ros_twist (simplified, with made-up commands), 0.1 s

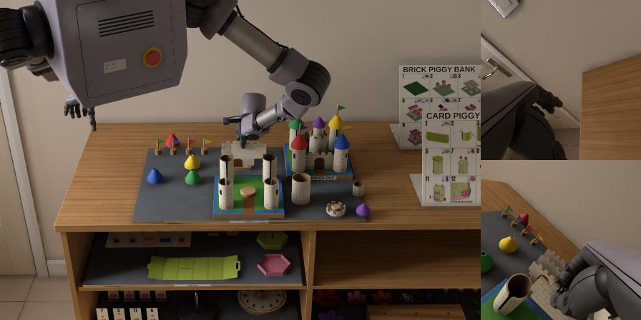R 226 -468 172, 6 -3 -100, 93 -37 7, 0, tips 15 40 124, 21 54 125, 5 52 125, -12 42 56, -28 40 51. L 615 -95 184, 0 0 -100, -100 0 0, 96, tips 15 12 123, 26 -105 124, 5 -106 125, -16 -106 122, -40 -102 103. Base. Camera -1389 497 1251, 74 -44 -52, -51 -86 -1

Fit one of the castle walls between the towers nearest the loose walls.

right_twist: {linear: {x: -0.002, y: -0.002, z: -0.022}, angular: {x: 0.00, y: 0.00, z: 0.00}}
right_gripper: {position: 0.000}
right_thumb: {thumb_x: 0.000, thumb_y: 0.000, thumb_z: 0.000}
right_index: {index_x: 0.000, index_y: 0.000, index_z: 0.000}
right_middle: {middle_x: 0.000, middle_y: 0.000, middle_z: 0.000}
right_ring: {ring_x: 0.000, ring_y: 0.000, ring_z: 0.000}
right_little: {little_x: 0.000, little_y: 0.000, little_z: 0.000}
left_twist: {linear: {x: 0.000, y: 0.000, z: 0.000}, angular: {x: 0.00, y: 0.00, z: 0.00}}
left_gripper: {position: 0.096}
left_thumb: {thumb_x: 0.000, thumb_y: 0.000, thumb_z: 0.000}
left_index: {index_x: 0.000, index_y: 0.000, index_z: 0.000}
left_middle: {middle_x: 0.000, middle_y: 0.000, middle_z: 0.000}
left_ring: {ring_x: 0.000, ring_y: 0.000, ring_z: 0.000}
left_little: {little_x: 0.000, little_y: 0.000, little_z: 0.000}
cmd_vel: {linear: {x: 0.000, y: 0.000}, angular: {z: 0.00}}
